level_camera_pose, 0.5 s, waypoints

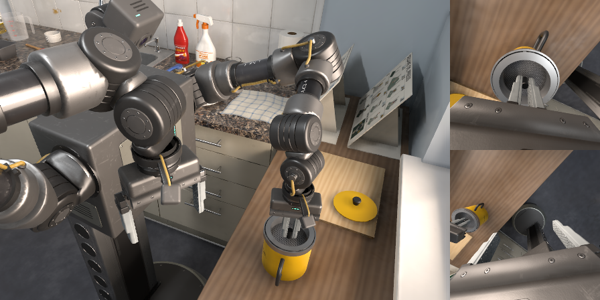R -92 431 383, 0 100 0, -84 0 -55, 110. L 166 657 544, 0 100 0, -99 0 15, 12. Base. Camera 1629, 1 60 80, 100 -1 0
R477608346500600500416500445110 L541664386500600500401500515012 B500500500

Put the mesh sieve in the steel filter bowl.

L541667386500600500401500515000
